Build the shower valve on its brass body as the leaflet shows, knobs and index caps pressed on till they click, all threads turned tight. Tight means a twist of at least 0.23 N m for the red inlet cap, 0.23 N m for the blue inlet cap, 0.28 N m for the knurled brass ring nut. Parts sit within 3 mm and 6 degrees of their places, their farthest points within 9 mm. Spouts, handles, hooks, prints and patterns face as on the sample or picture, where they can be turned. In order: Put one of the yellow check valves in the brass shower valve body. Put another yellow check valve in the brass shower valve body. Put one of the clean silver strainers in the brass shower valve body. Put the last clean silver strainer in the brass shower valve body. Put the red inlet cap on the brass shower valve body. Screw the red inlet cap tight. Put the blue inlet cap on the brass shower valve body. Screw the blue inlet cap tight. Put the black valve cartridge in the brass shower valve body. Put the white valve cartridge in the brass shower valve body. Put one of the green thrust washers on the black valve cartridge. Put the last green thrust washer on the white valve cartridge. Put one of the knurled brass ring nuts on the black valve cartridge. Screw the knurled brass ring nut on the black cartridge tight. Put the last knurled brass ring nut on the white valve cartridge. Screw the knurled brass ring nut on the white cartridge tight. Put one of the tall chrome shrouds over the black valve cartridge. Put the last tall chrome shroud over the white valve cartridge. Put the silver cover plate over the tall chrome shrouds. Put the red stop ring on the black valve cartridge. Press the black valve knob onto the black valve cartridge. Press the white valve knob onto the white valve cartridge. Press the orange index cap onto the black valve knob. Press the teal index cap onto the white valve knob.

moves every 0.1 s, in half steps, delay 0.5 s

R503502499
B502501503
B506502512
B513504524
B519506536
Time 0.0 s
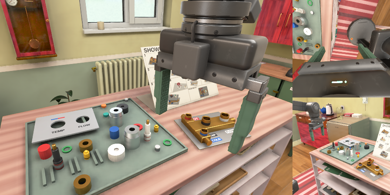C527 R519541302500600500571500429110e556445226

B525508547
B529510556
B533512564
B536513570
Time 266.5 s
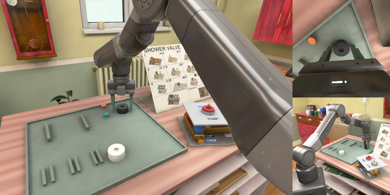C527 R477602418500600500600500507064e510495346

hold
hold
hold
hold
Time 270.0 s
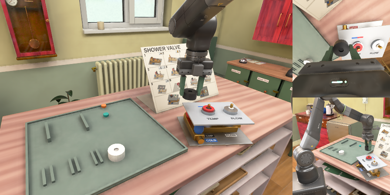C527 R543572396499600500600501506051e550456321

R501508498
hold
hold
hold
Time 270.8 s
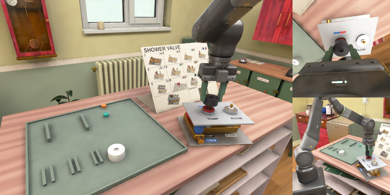C527 R561574390500600500600500505051e556455320

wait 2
R498502499
R498506499
R498518499
R501528498
R501526498
R501522498
R499520497
R501524498
R501528498
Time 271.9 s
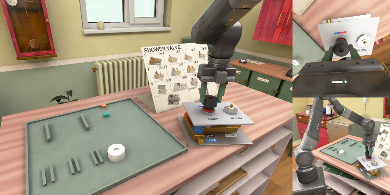C527 R560576390500600500600500505051e556455321

R501532498
R501534498
R501536498
hold
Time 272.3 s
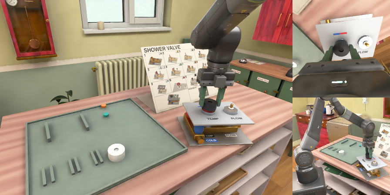C527 R560579390500600500600500505051e555457323

hold
R501522498
R501510498
R502504497
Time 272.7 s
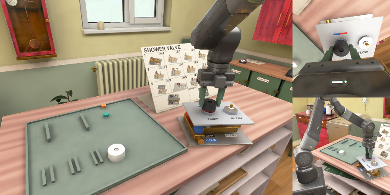C527 R560579390500600501600500505051e555457324

R502500497500500500510
R501500498500500500508
hold
hold
hold
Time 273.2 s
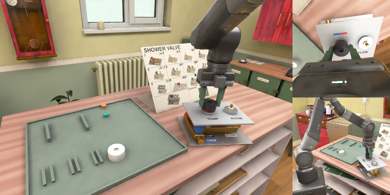C527 R560579390500600500600500505051e555457323

hold
R499498497
R499478497
R494456494
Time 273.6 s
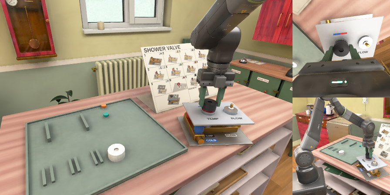C527 R560579390500600500600500505058e555457323

R471450483500504500500
R442462471500508500505
R417486459500508500500
R405510451500508500500
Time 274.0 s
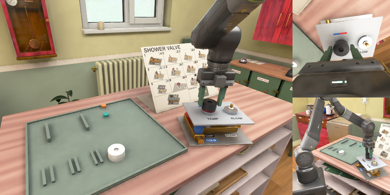C527 R560578390500600500600500505059e555456323

R402526449499508502500
R401532451499508502500
R402534452500508500500
R402534452500508500500
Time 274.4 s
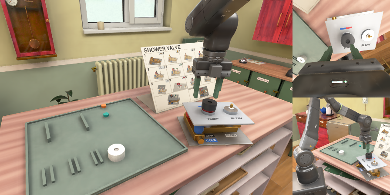C527 R552569386500600501600500501060e554453315

R402534452499508502500
R402534452499508502500
R402534452499508502500
R402534452501508503500
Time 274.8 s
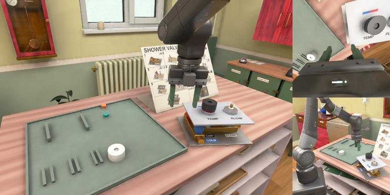C527 R530574375500600500600500495064e546452310

R402536452501508503500
R406536454499508502500
R420538461500508500500
R439536469500508500500
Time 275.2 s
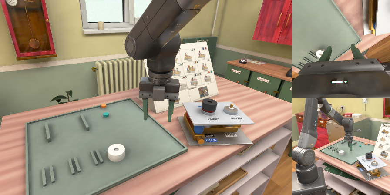C527 R509581365501600500599499489064e536454309

R463532480501508503500
R481528489
R493516496499502502500
hold
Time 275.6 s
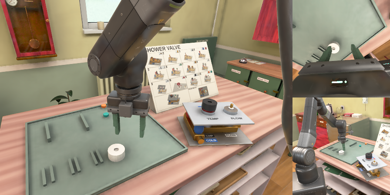C527 R488588356500600500599500483064e523458307

hold
hold
R501502498
R501514498
